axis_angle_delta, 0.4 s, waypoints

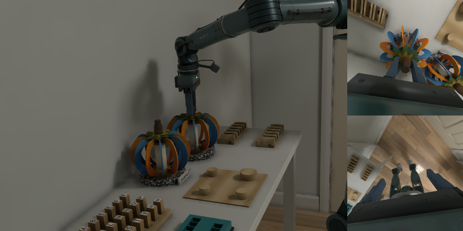R 345 -72 406, 0 0 -100, 0 -100 0, 110. L 315 621 156, -1 0 -100, -74 68 0, 33. Base. Camera -858 1257 518, 87 -42 -27, -46 -89 -8

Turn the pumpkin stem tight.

left position: 0.0 0.0 0.0; rotation: 0.01 0.00 1.00 53.4
base: -0.1 0.0 0.0
